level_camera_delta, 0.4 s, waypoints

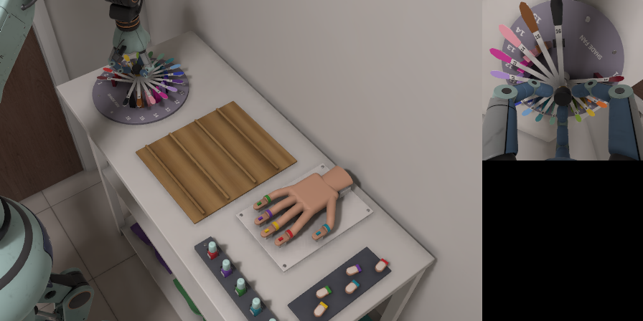R -277 955 1106, 0 100 1, -73 0 69, 32, tips 0 -24 133, 21 12 132, -21 12 133. Base. Camera 1829, 0 77 64, 100 0 0

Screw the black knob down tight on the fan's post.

R500500500500400499501t500501499i500500500m500500500 B500500500
